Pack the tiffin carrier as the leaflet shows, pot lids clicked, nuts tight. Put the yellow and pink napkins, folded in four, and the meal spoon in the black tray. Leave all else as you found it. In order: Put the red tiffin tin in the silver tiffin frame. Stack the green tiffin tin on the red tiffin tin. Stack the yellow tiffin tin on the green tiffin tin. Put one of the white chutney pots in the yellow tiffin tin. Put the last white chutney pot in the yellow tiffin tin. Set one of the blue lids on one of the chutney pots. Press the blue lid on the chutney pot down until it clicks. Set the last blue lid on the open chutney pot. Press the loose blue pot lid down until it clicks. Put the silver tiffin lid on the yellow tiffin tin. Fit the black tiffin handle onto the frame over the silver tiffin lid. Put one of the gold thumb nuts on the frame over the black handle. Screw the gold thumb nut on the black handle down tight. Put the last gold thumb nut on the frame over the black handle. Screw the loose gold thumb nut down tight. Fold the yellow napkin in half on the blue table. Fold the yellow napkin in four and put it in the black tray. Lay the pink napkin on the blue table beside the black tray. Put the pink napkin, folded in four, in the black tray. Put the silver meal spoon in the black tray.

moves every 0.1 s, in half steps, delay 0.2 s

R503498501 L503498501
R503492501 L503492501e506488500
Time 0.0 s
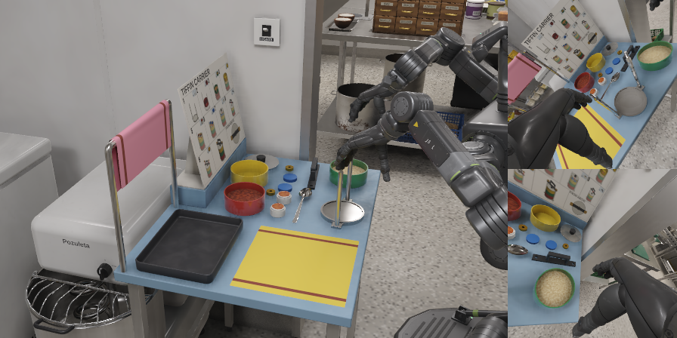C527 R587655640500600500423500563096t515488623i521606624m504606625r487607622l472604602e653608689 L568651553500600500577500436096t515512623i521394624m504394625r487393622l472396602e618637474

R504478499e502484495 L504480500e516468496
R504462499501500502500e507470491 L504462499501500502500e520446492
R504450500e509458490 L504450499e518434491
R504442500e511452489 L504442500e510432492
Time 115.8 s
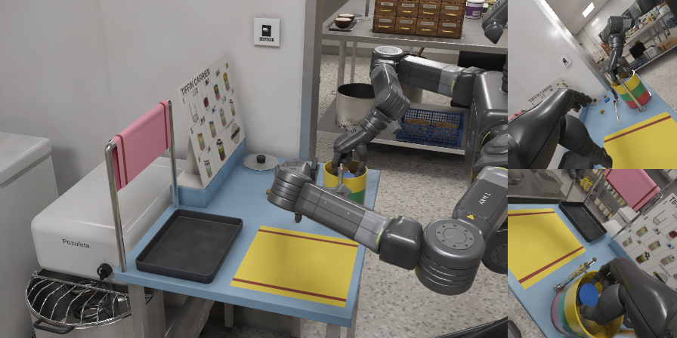C527 R562667578500600500400500494025t515518625i515573625m507544563r490542556l478541551e600614658 L525651520506586550490550414096t515512623i521394624m504394625r487393622l472396602e579628432

hold
hold
Rt501507499i501494499r500501500
Rt500502500i500498500r500501500
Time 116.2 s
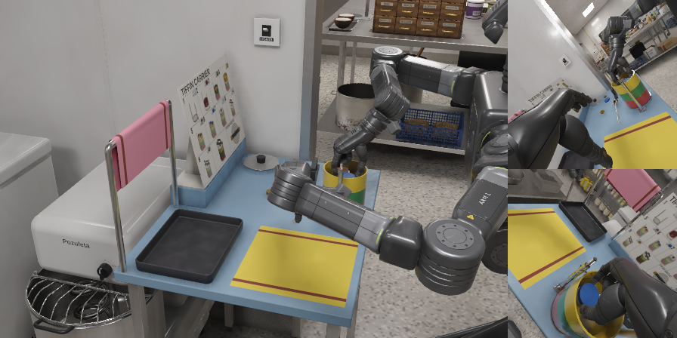C527 R562667578500600500400500494025t515518625i515573625m507544563r490542556l478541551e600614658 L525651520506586550490550414096t515512623i521394624m504394625r487393622l472396602e579628432

Rt500499500i500501500r500499500
Rt500498500r500499500
Rt500498500i500501500
Rt500497500i500502500
Rt500497500i500503500
R503498501m500500501
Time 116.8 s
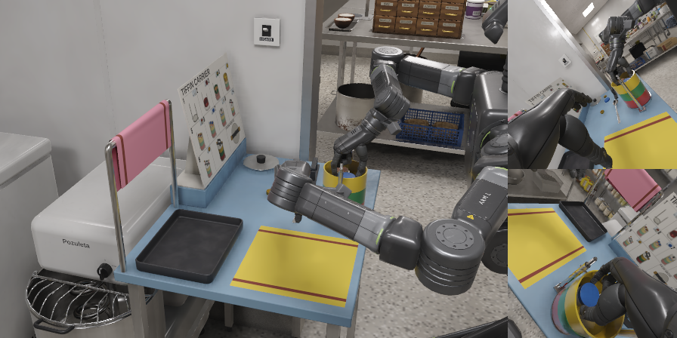C527 R562667578500600500400500494031t515515625i515577625m507544563r490542556l478541551e600614658 L525651520506586550490550414096t515512623i521394624m504394625r487393622l472396602e579628432

Rt500499500m500499505r500498503l501498502
Rt500501500m500498507r500499506l500498505
Rm500499507r500499505l500499504
Rm500500506l500500503
Rm500501504r500500502l501500502
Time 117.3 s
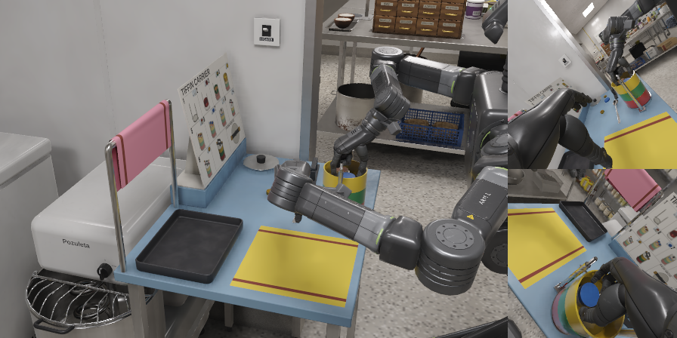C527 R562667578500600500400500494031t515515625i515578625m507543569r490540561l478539555e600614658 L525651520506586550490550414096t515512623i521394624m504394625r487393622l472396602e579628432

Rm500501503r500500502
R503494501r500500502l500500502
R503486501r500500502l500500502
R503478501r500500502
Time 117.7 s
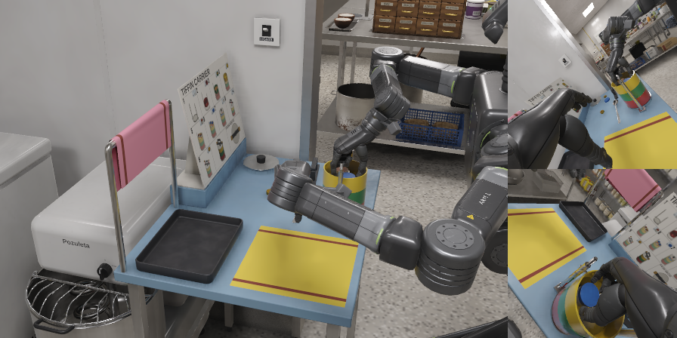C527 R562667578500600500400500494031t515515625i515578625m507544574r490540563l479539557e600614658 L525651520506586550490550414096t515512623i521394624m504394625r487393622l472396602e579628432

R503470501r500500502l501500501e501472497
R503456501e503464497
R503440501e504464500
R501426504e506460500 Le498498501
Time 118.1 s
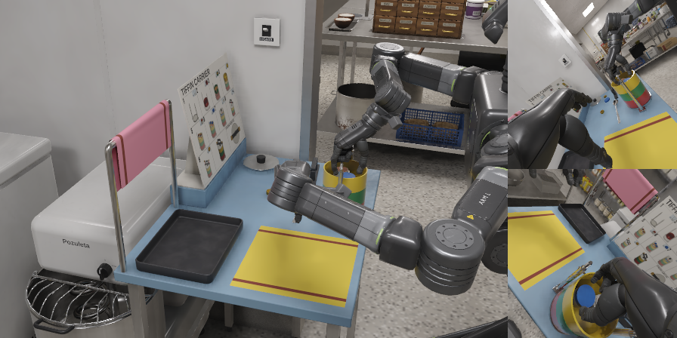C527 R562661578500600500400500494031t515515625i515578625m507544574r490540566l479539559e600609658 L525651520506586550490550414096t515512623i521394624m504394625r487393622l472396602e579628432

R500418506
R494420513500502500500
R489442526500508500500
R478464543500516500500t500499500i500501500
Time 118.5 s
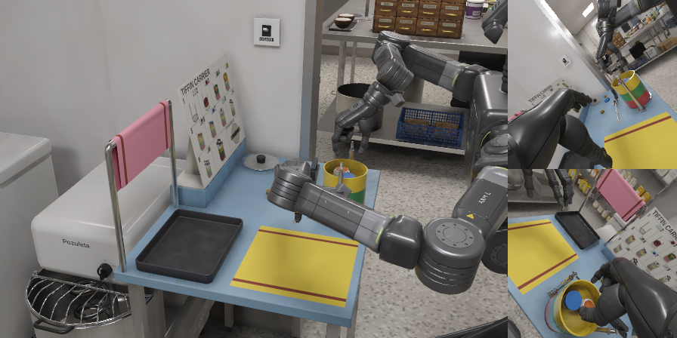C527 R561646579500600500400500494031t515515625i515578625m507544574r490540566l479539559e603600659 L525650520506586550490550414096t515512623i521394624m504394625r487393622l472396602e579628432

R468486560500524500500
R463500573500528500500i500501500
R458508579500530500500
R457512580500530500500t500499500i500501500
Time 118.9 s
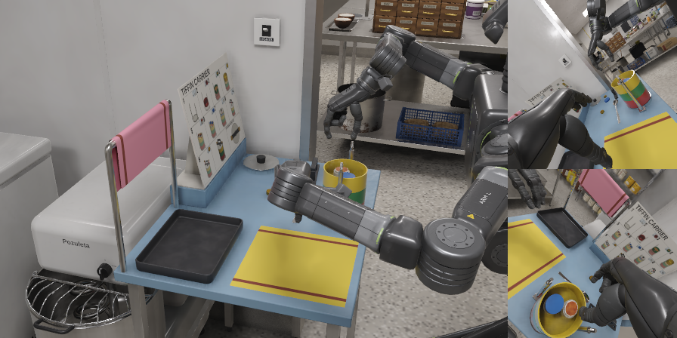C527 R555641590500600500400500510032t515514625i515579625m507544574r490540566l479539559e607600663 L525651520506586550490550414096t515512623i521394624m504394625r487393622l472396602e579628432

R458514579501530502500
R458512579501530502500t500499500i500501500
R458510579500530500500i500501500
R458510579500530500500t500499500i500501500
